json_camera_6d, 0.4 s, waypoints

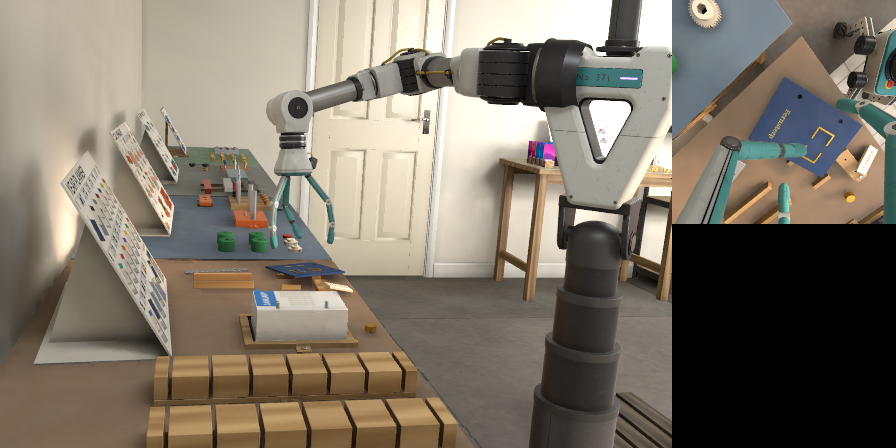R -93 35 1615, 2 100 9, 50 7 -86, 108, tips 0 23 184, 68 39 200, -68 39 200. Base. Camera 1222, 6 -98 -19
{"arm": {"position": [-0.093, 0.035, 1.615], "rotation": [0.866, -0.058, 0.497, 0.500, 0.069, -0.863], "gripper": 0.108, "thumb": [0.000, 0.023, 0.184], "index": [0.068, 0.039, 0.200], "middle": [-0.068, 0.039, 0.200]}, "base": [0.000, 0.000, 0.000]}

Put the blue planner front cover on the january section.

{"arm": {"position": [-0.092, 0.085, 1.626], "rotation": [0.872, -0.055, 0.486, 0.489, 0.094, -0.867], "gripper": 0.108, "thumb": [0.000, 0.023, 0.184], "index": [0.069, 0.039, 0.200], "middle": [-0.069, 0.039, 0.200]}, "base": [0.000, 0.000, 0.000]}
